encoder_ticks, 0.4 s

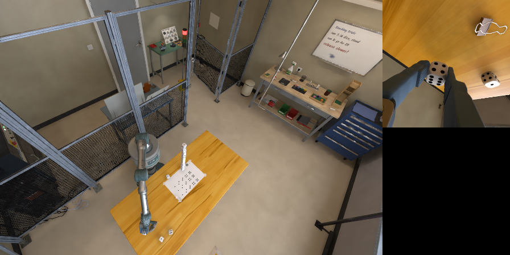R joints 35 78 58 -20 22 36, 663 -479 76, 24 -33 -91, 80 60 0, 37. Torso joints 381. Base. Camera 963 -366 1926, -39 47 -79, 71 70 8
2444,2941,2708,1816,2293,2454,37,381,0,0,2048

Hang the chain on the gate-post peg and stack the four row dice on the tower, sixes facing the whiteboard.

2417,2818,2805,1780,2380,2383,33,381,0,0,2048
